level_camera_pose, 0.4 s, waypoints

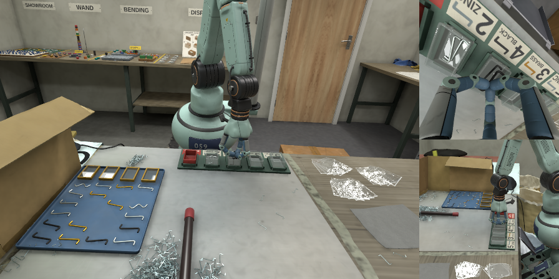R 109 449 762, -1 100 1, 100 0 8, 2, tips 0 -8 132, 6 6 133, -7 6 132. Base. Camera 488, 2 45 89, 100 -4 0
R527612440499600501600500508002t500500500i500500500m500500500 B500500500

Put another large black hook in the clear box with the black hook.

R527612440499600501600501508019t500491501i509502500m492502501
